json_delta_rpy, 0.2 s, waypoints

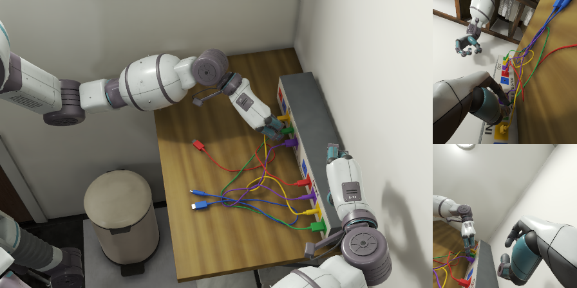R 775 -63 225, 16 67 -73, 9 72 68, 8, tips 24 38 133, 26 79 135, 9 55 93. L 733 197 57, 67 -1 -74, -25 94 -24, 0, tips 25 -55 151, 31 -74 154, 8 -50 80. Base. Camera 418 -640 1205, 10 58 -81, 98 -18 -1

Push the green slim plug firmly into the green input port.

{"right": {"position": {"x": 1.1, "y": 0.3, "z": -0.7}, "rotation": {"roll": 0.0, "pitch": 0.1, "yaw": 0.0}, "thumb": {"thumb_x": 0.1, "thumb_y": -0.4, "thumb_z": -0.5}, "index": {"index_x": -0.1, "index_y": 0.7, "index_z": 0.0}, "middle": {"middle_x": 0.0, "middle_y": 0.1, "middle_z": 0.0}}, "left": {"position": {"x": 3.5, "y": 1.7, "z": -0.9}, "rotation": {"roll": 0.1, "pitch": -0.1, "yaw": 0.2}, "thumb": {"thumb_x": -2.8, "thumb_y": -13.8, "thumb_z": -5.9}, "index": {"index_x": -1.0, "index_y": 12.0, "index_z": -4.2}, "middle": {"middle_x": 0.1, "middle_y": 0.1, "middle_z": -0.2}}, "base": {"forward": 0.1, "left": -0.1, "turn_left": 0.0}}
